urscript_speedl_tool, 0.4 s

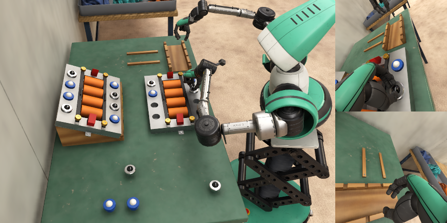R 80 921 1545, 0 100 0, -88 0 48, 27, tips 14 25 124, 24 68 126, 6 67 126, -10 40 65, -21 39 59. L 132 1002 1210, 0 100 0, 53 0 -85, 13, tips 16 -35 123, 23 -63 124, 6 -63 124, -10 -40 65, -21 -39 59. Base. Camera 1061, 0 70 72, 100 0 0

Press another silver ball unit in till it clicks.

speedl(in_tool([0.000, 0.000, 0.000, 0.00, 0.00, 0.00]), a=5) # right
rq_move(183) # right
set_thumb([0.000, 0.000, 0.000]) # right
set_index([0.000, 0.000, 0.000]) # right
set_middle([0.000, 0.000, 0.000]) # right
set_ring([0.000, 0.000, 0.000]) # right
set_little([0.000, 0.000, 0.000]) # right
speedl(in_tool([0.001, 0.000, 0.037, 0.00, 0.00, 0.00]), a=5) # left
rq_move(188) # left
set_thumb([0.001, 0.000, -0.002]) # left
set_index([0.001, -0.001, 0.001]) # left
set_middle([-0.001, 0.001, 0.001]) # left
set_ring([0.000, 0.000, 0.000]) # left
set_little([0.000, -0.002, 0.001]) # left
set_base([0.000, 0.000, 0.000])
